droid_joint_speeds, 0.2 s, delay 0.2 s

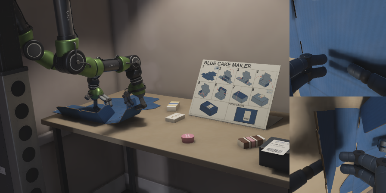R joints 5 -7 92 -12 -76 -92, 439 -208 865, 12 46 -88, -7 89 46, 21, tips 0 -28 130, 12 11 131, -12 11 131. L joints -21 11 59 -13 -69 -64, 482 26 793, 7 -48 -87, 5 88 -48, 32, tips 0 24 127, 12 -25 130, -12 -25 130. Torso joints 798. Base. Camera -941 -1448 1423, 74 62 -26, 62 -78 -7

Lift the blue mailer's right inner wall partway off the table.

[-0.77, 0.12, 0.12, -0.40, -0.57, 0.64, 0.89, 0.000, 0.017, -0.003, 0.000, 0.005, -0.005, 0.000, 0.005, -0.005, 0.00, 0.00, 0.00, 0.00, 0.00, 0.00, 0.57, 0.000, -0.006, 0.000, 0.000, 0.000, 0.000, 0.000, 0.000, 0.000, 0.000, 0.000, 0.000, 0.00]
